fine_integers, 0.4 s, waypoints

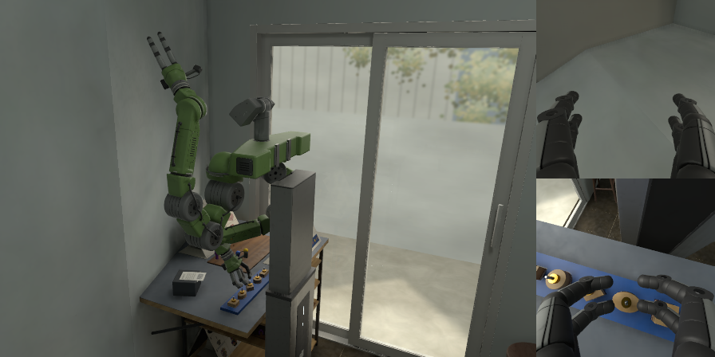R 128 -55 88, -53 -17 -83, -31 95 0, 29, tips 18 -23 131, 18 23 131, -18 22 130, -18 -23 130. L 262 287 1101, 66 -31 68, 26 -76 -60, 126, tips 18 74 147, 18 -74 147, -18 -74 147, -18 74 147. Base. Camera -709 1454 1099, 42 -86 -28, -90 -44 2
12797,-5486,8848,4027,-25298,1170,2902,1842,-2251,13065,1842,2251,13076,-1842,2236,13033,-1842,-2283,13039,26153,28715,110141,-8391,7040,-24326,12610,1842,7397,14660,1842,-7395,14661,-1842,-7394,14661,-1842,7401,14658,0,0,0

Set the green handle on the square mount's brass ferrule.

12704,-5492,9478,4026,-25232,1207,2858,1842,-2277,13036,1842,2224,13065,-1842,2169,13020,-1842,-2294,13032,26181,28729,110155,-8412,7058,-24316,12610,1842,7401,14657,1842,-7408,14653,-1842,-7408,14653,-1842,7409,14653,-6,9,1
